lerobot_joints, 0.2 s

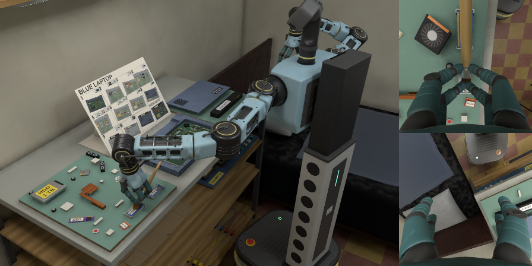R joints 113 85 -81 135 115 -110 -24, 300 -290 1043, 0 0 -100, 20 98 0, 112, tips 19 -66 131, 19 66 131, -19 66 131, -19 -66 131. L joints 104 114 -100 65 92 -95 -33, 179 708 879, 5 -17 -98, -97 -26 0, 6, tips 19 12 131, 19 -10 131, -19 -5 130, -19 6 130. Torso joints 636. Base. Camera -671 1227 1740, 62 -58 -53, -69 -73 0
{"right_j1.pos": 113.0, "right_j2.pos": 85.1, "right_j3.pos": -81.5, "right_j4.pos": 135.3, "right_j5.pos": 114.8, "right_j6.pos": -110.0, "right_j7.pos": -23.7, "right_grip.pos": 100, "right_thumb_x.pos": 18.6, "right_thumb_y.pos": -65.9, "right_thumb_z.pos": 131.1, "right_index_x.pos": 18.6, "right_index_y.pos": 65.7, "right_index_z.pos": 131.2, "right_middle_x.pos": -18.6, "right_middle_y.pos": 65.7, "right_middle_z.pos": 131.2, "right_ring_x.pos": -18.6, "right_ring_y.pos": -65.7, "right_ring_z.pos": 131.2, "left_j1.pos": 103.8, "left_j2.pos": 113.8, "left_j3.pos": -100.0, "left_j4.pos": 64.6, "left_j5.pos": 92.4, "left_j6.pos": -95.5, "left_j7.pos": -33.5, "left_grip.pos": 6, "left_thumb_x.pos": 18.6, "left_thumb_y.pos": 12.2, "left_thumb_z.pos": 130.6, "left_index_x.pos": 18.6, "left_index_y.pos": -10.2, "left_index_z.pos": 131.5, "left_middle_x.pos": -18.6, "left_middle_y.pos": -5.3, "left_middle_z.pos": 129.6, "left_ring_x.pos": -18.6, "left_ring_y.pos": 5.5, "left_ring_z.pos": 129.5, "t1.pos": 635.8, "forward.pos": 0.0, "left.pos": 0.0, "turn_left.pos": 0.0}

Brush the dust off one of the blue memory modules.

{"right_j1.pos": 113.0, "right_j2.pos": 85.1, "right_j3.pos": -81.5, "right_j4.pos": 135.3, "right_j5.pos": 114.8, "right_j6.pos": -110.0, "right_j7.pos": -23.8, "right_grip.pos": 100, "right_thumb_x.pos": 18.6, "right_thumb_y.pos": -65.8, "right_thumb_z.pos": 131.2, "right_index_x.pos": 18.6, "right_index_y.pos": 65.7, "right_index_z.pos": 131.2, "right_middle_x.pos": -18.6, "right_middle_y.pos": 65.7, "right_middle_z.pos": 131.2, "right_ring_x.pos": -18.6, "right_ring_y.pos": -65.7, "right_ring_z.pos": 131.2, "left_j1.pos": 103.7, "left_j2.pos": 113.0, "left_j3.pos": -100.3, "left_j4.pos": 63.4, "left_j5.pos": 92.5, "left_j6.pos": -95.2, "left_j7.pos": -34.0, "left_grip.pos": 0, "left_thumb_x.pos": 18.6, "left_thumb_y.pos": 0.2, "left_thumb_z.pos": 125.6, "left_index_x.pos": 18.6, "left_index_y.pos": 9.8, "left_index_z.pos": 121.5, "left_middle_x.pos": -18.6, "left_middle_y.pos": 10.1, "left_middle_z.pos": 120.9, "left_ring_x.pos": -18.6, "left_ring_y.pos": -9.9, "left_ring_z.pos": 120.9, "t1.pos": 635.8, "forward.pos": -0.1, "left.pos": 0.1, "turn_left.pos": 0.0}
